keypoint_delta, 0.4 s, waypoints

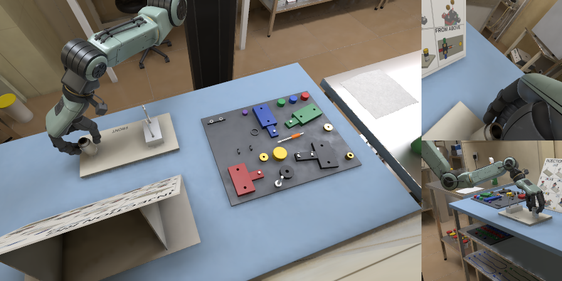R -388 534 332, 0 100 1, -89 0 -45, 36, tips 20 28 149, 31 84 150, 9 84 150, -13 48 80. Base. Camera 600, -4 85 53, 100 4 0

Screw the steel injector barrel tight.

R499500502483501522516500472t500500500m500500500r500500500 B500500500
